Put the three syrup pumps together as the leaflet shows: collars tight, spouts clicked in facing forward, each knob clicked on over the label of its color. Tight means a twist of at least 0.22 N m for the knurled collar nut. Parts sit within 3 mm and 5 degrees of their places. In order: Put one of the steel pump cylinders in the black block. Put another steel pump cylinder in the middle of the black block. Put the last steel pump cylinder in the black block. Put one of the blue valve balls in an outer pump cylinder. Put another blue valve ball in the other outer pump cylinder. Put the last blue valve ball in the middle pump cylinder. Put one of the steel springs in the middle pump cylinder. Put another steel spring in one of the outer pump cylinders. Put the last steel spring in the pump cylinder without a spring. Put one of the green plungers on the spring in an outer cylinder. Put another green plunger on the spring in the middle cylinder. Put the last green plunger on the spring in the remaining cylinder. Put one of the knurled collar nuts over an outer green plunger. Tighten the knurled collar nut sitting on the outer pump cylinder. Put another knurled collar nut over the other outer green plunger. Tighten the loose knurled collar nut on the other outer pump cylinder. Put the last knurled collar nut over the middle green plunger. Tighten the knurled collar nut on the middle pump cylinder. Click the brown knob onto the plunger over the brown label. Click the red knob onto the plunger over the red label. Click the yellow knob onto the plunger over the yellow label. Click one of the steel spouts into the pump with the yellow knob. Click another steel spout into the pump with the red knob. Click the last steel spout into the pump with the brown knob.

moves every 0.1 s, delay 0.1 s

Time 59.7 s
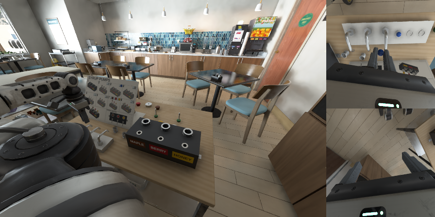C532 R594511228500600500433500574110e579479161 L403589362499600500418499557016e393532291 E548532

L566486491
L566487491
L566488491e509503526
L566489491e512505531
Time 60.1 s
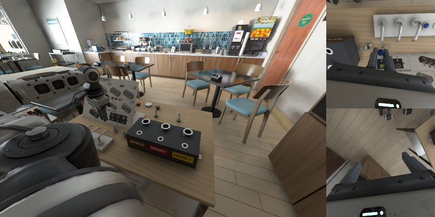C532 R594511228500600500433500574110e579479161 L428584359499600500418499557016e394530296 E548532

L566490492e518504538
L566491492e522505542
L566492491
L565493491
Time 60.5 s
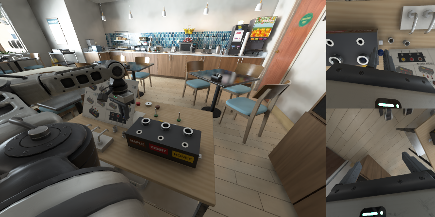C532 R594510228500600500433500574110e579479161 L459578354500600500418500557016e402531312 E548532

L565495491
L566496491
L566498491
L566500491
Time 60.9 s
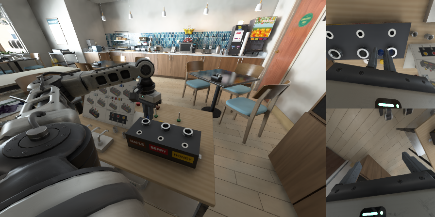C532 R594511228500600500433500574110e579479161 L484576351500600500418500557016e419534332 E548532

L565502491
L561506492
L555510492e551504514
L543515494e540503508
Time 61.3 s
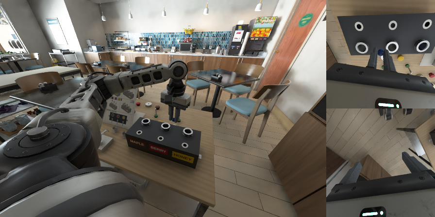C532 R594511228500600500433500574110e579479161 L515576347500600499418500557016e445537344 E548532

L531518496
L517517499
L506513500
L501508500
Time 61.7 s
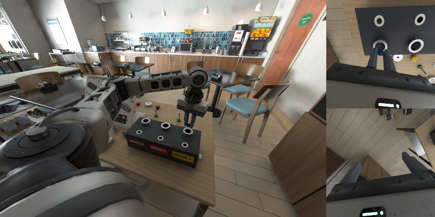C532 R594510228500600500433500574110e579479161 L529582345500600499418500557016e458539347 E548532

hold
hold
hold
L499504500
L498509500
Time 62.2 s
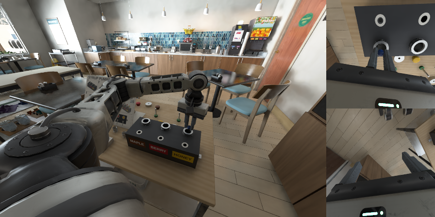C532 R594510228500600500433500574110e579479161 L530585345500600499418500557016e458540347 E548532

L498510500
L499508500
L500504500
hold
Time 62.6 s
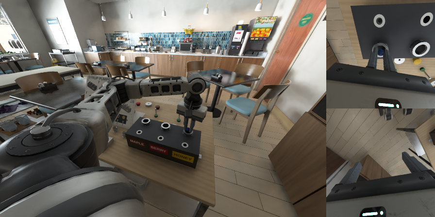C532 R594510228500600500433500574110e579479161 L529588345500600499418500557016e457541346 E548532

hold
L500500500500500500510
hold
hold
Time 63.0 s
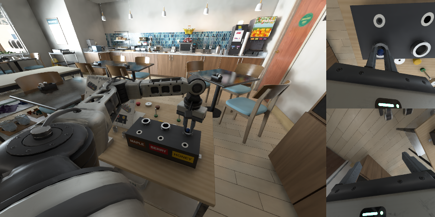C532 R594510228500600500433500574110e579479161 L529589345500600500418500557026e457541346 E548532

hold
L497497500
L490492501
L478489503500500500508
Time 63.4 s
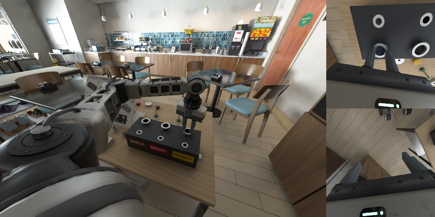C532 R594510228500600500433500574110e579479161 L529588345500600499418500557026e457541346 E548532

L465489505
L452490506
L441492507
L436493508
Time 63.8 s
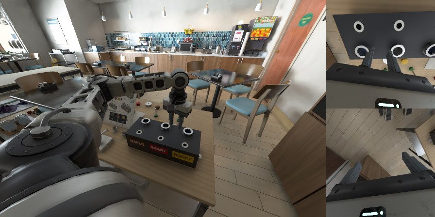C532 R594510228500600500433500574110e579479161 L511583347500600500418501557034e443539344 E548532

L434494508
L434496508
L434497508
L434498508
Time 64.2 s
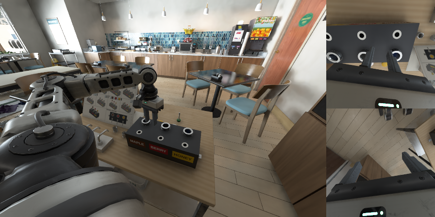C532 R594510228500600500433500574110e579479161 L486581350501600500418501557034e417534330 E548532

L433499509e462490453
L433500509e469494454
L434501508e475495456
L434502508e480496459
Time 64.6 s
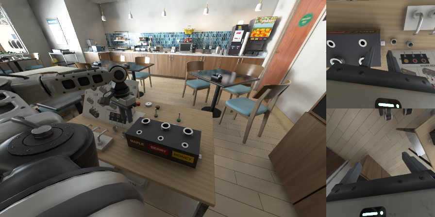C532 R594510228500600500433500574110e579479161 L458581354501600500418501557034e400530310 E548532

L434503509e486497466
L434505509e490500472
L434506508
L434507508
